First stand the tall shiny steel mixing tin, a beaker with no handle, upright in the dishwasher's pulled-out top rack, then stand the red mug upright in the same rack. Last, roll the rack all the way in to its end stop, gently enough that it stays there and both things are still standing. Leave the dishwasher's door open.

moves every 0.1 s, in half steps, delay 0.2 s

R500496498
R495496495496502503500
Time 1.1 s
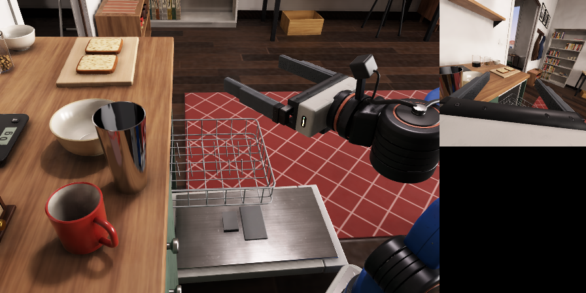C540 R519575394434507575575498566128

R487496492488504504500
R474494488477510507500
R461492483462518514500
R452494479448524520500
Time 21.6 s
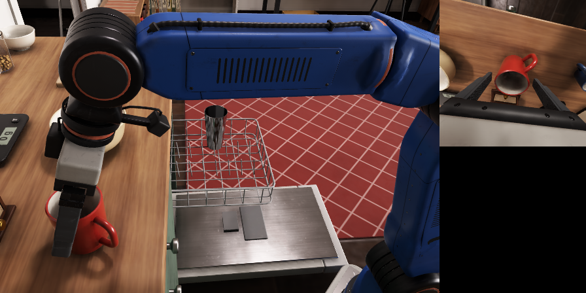C540 R446612337466594496513500401116

R502496500
R502496500500500500460
R502496500500500500460
R502496500500500500460
R502496500500500500460
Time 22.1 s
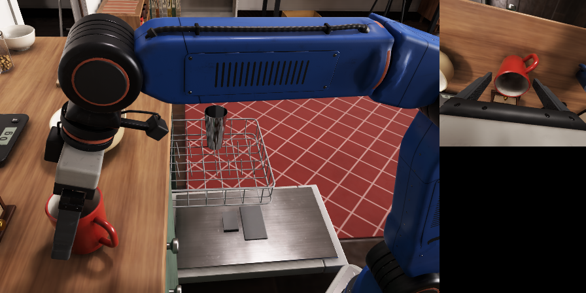C540 R446613337466594496513500401116

R502498500500500500460
R502496500500500502490
R502496500500500502490
R502496500500500500490
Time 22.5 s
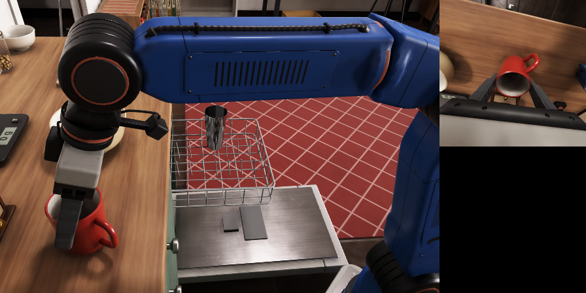C540 R446613337466594495513500401082

R502492500
R504482499
R508466501
R512448500
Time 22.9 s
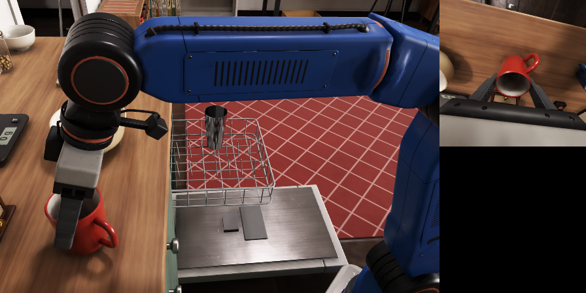C540 R446612337466594495513500401082

R512444500
R510454501
R506472501
hold
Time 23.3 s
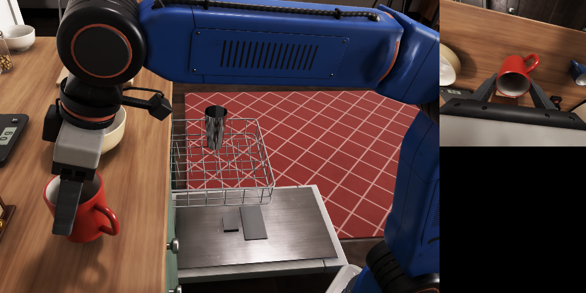C540 R448603337466594495513500401082

R502492500
hold
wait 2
R511494508500502500500
R523494519500504500500
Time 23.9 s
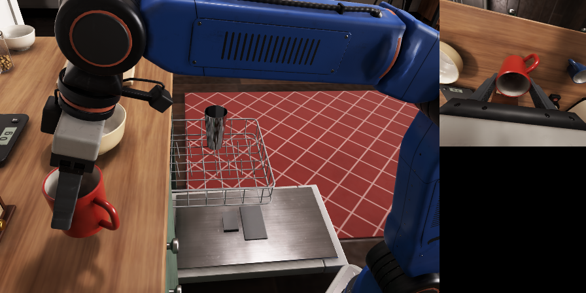C540 R448601337466594495513500401082

R542494538500508500500
R559494556500514500500
R575490570500518500500
R582490577500522500500
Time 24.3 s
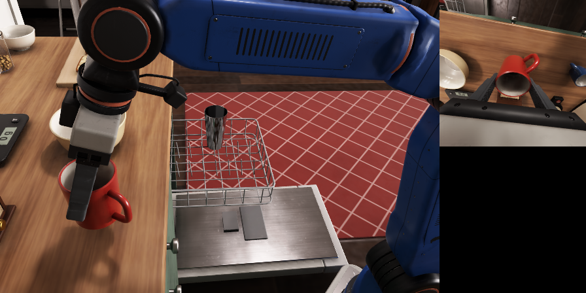C540 R453602343465594497509500400082

R584492581502526500500
R585494583502528498500
R585494583502530498500
R585494583500532498500
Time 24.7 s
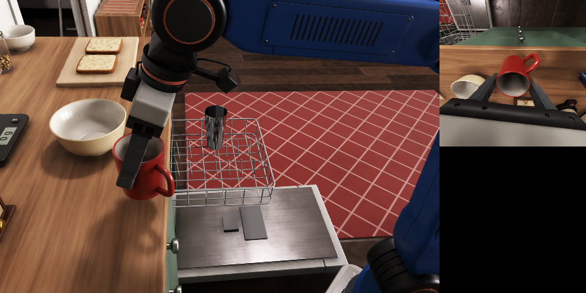C540 R470601359465594503492500400082

R581500585502534500500
R575508586502536500500
R567516585502538498500
R559522586502540498500
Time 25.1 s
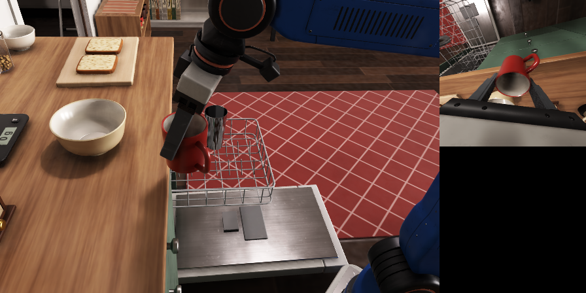C540 R487602377466594510469499405082

R551530586502538498500
R545534584502538500500
R538540583500538500500
R534544582502538500500
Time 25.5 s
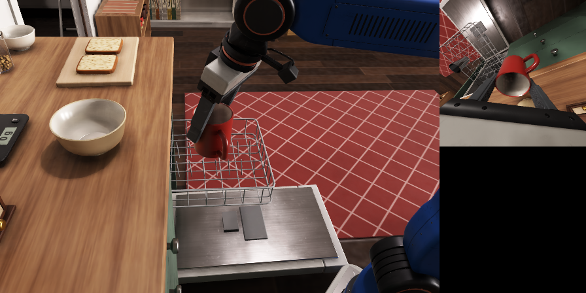C540 R499608395471594519445500417082

R530550583502538498500
R524556583502538498500
R521562586502538500500
R517564587502538500500
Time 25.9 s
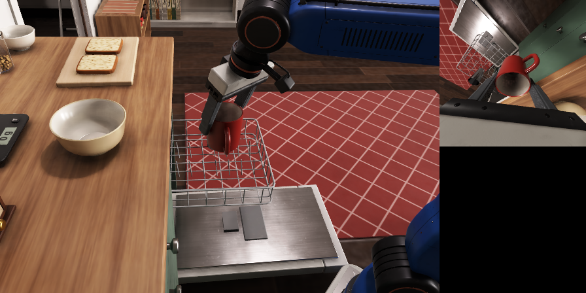C540 R505619413477594526424500435082

R515568587500536500500
R510572585500536500500
R508574584502534500500
R508578582502532498500
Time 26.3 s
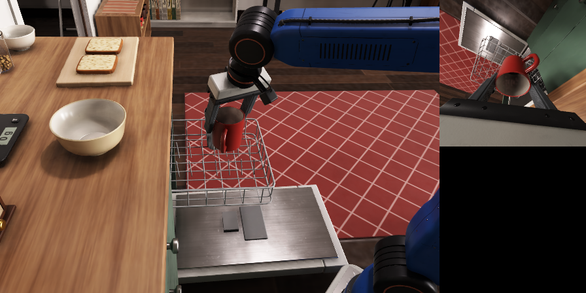C540 R509634431485594531410499457082

R507578578502528500500
R507582576502526500500
R506584572502526500500
R506588566500522500500
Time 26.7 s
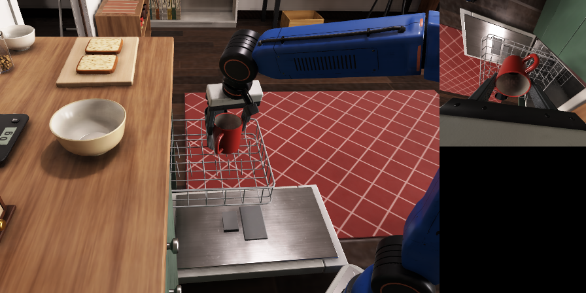C540 R511651448492594534402500478082

R503592560500516500500
R504598552
R501602538502504500500
R501604522
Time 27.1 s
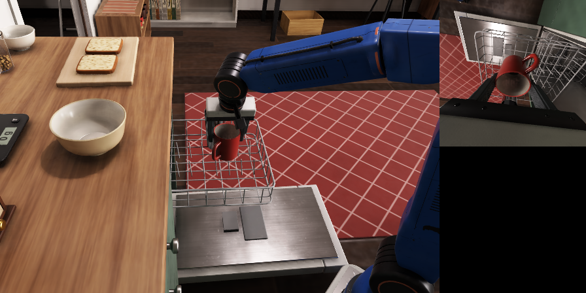C540 R512671462497594534400500492082

R499606510
R498602502
R498586498
R500566498
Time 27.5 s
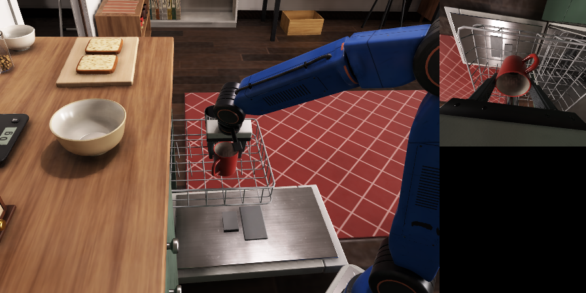C540 R512693466498594535400500493082

R500542498
R500526498
hold
hold
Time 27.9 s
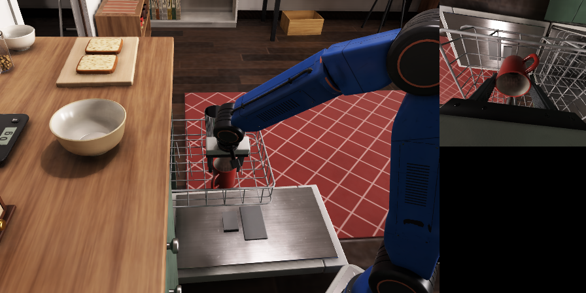C540 R512707466498594535400500493082

hold
hold
R500496498
hold
hold
R500494498
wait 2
R500496498
R500500498
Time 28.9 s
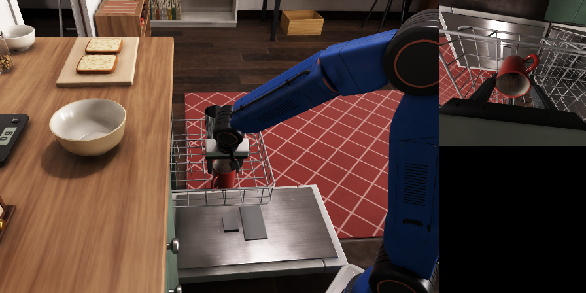C540 R512708466498594535400500493082

R500504498
R502506498
R502508498
R500508500
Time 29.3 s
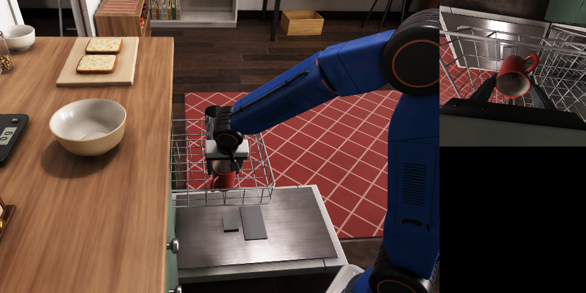C540 R512709466498594535400500493082

R502494498
R502494498
hold
hold
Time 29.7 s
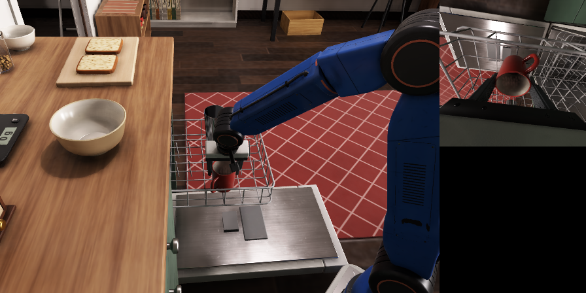C540 R512709466497594535400500493082

hold
hold
R502496500500500500514
hold
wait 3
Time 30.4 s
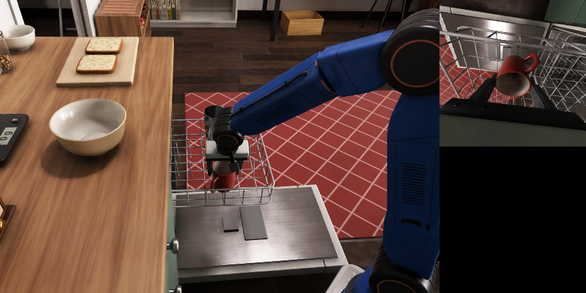C540 R512710466497594535400500493082

hold
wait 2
R499488496
R501476492
R502456484
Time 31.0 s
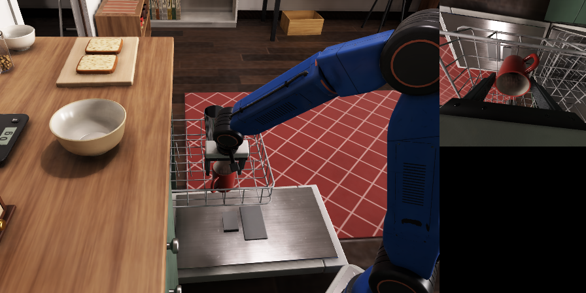C540 R512710466498594535400500493096

R503440477
R504430475
R511430480500500500460
R529440494500494500460
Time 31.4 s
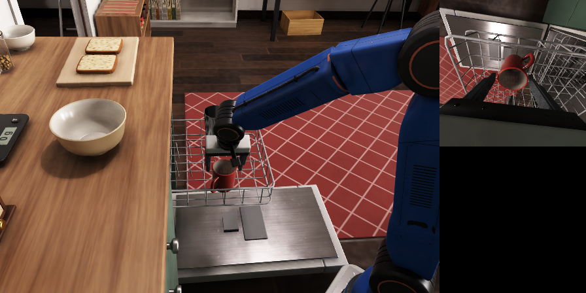C540 R512700463498594535400500493096

R550454513500488500460
R571472532500478500500
R586484546500470500460
R588490550500466498460
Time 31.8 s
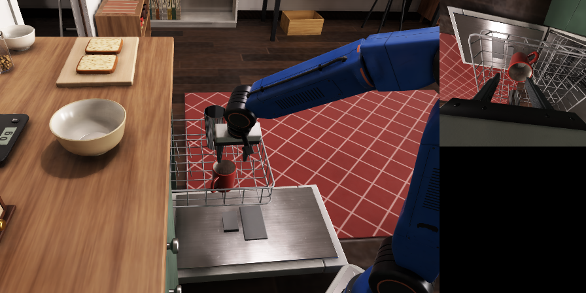C540 R520690463495594535401500486058

R584492550500464498460
R582494547500464498460
R579494545502464500480
R577496543502462500500
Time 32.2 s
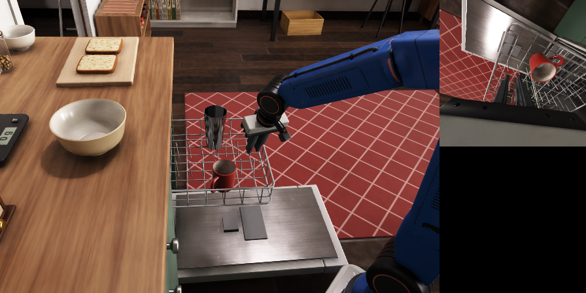C540 R537688474487594531408499462015

R575496544502462498500
R571498542502464498500
R567508541502464498500
R552524537502464498500
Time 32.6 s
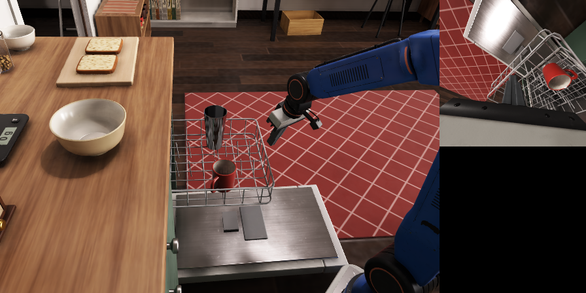C540 R553688483478594527421499439000

R535542531500468498500
R509560521500472498500
R488568514502476500500
R469554507502484502500
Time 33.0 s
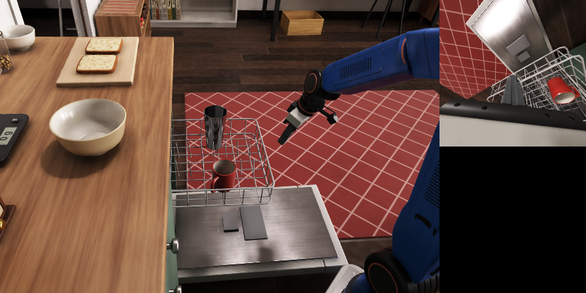C540 R563695491473594520438499421000

R460532502502490502500
R461512498
R467502497502498502500
R471496496501498504500
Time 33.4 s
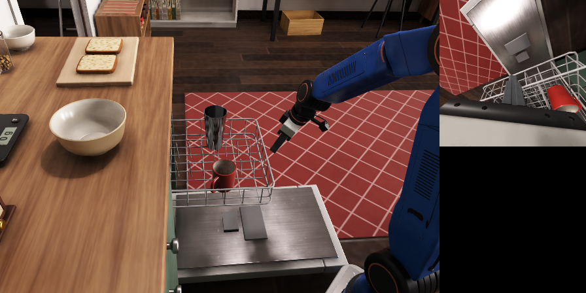C540 R556706492470594518447500415000

R469494494501496504500
R455496494501496504500
R441496494503494506500
R420496493503492508500
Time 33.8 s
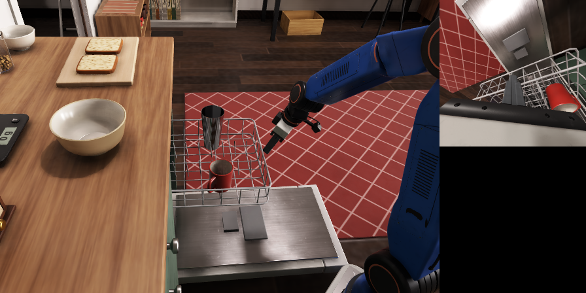C540 R550706492468593518449499414000

R406496493503488510500
R398496493504486512500
R398496491504486512500
R398496491504486514500
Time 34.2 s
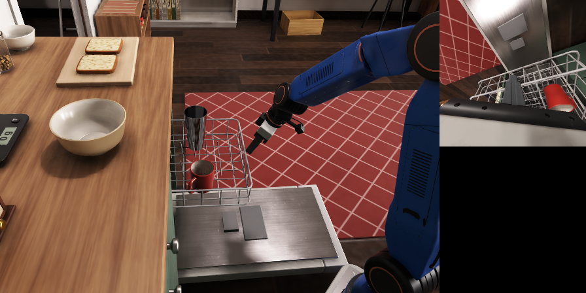C540 R533706491462591518455499411000

R398496491504486514500
R398496493504484514500
R398494491504484514500
R396494491504484514500
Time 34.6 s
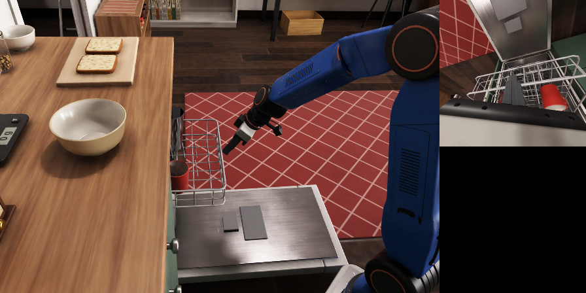C540 R511707489454587516464498407000

R398494491504486514500
R398496493504486514500
R398494493504486514500
R398494491504486512500
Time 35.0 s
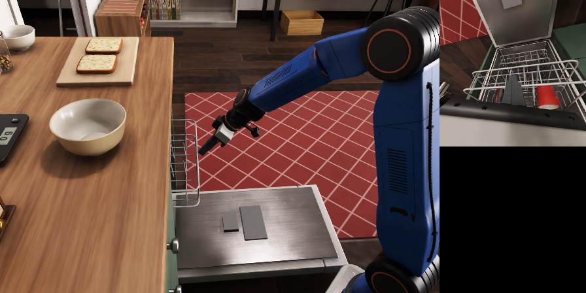C540 R490707488445582513475498403000

R400494490504488512500
R402496492504490512500
R408496493503490510500
R420496491503492508500
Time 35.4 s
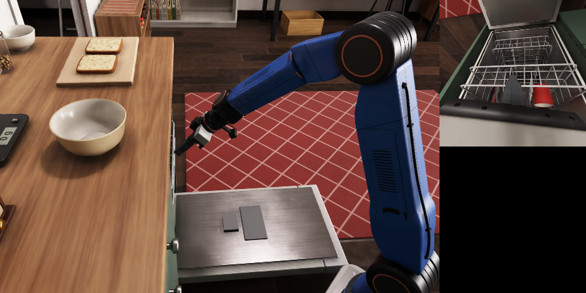C540 R468707486438578509484499401000

R436494493503494506500
R457496496
R475496498
R490496497
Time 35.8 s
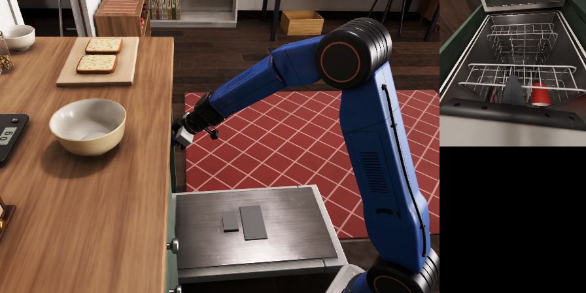C540 R453707485434575507489500401000

hold
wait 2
R498496498
R494496499
R490496497
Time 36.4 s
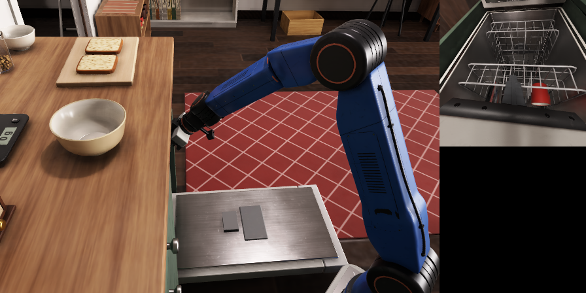C540 R451707485434575507489500401000

R488496498
R488496498
R488496498
R500496498
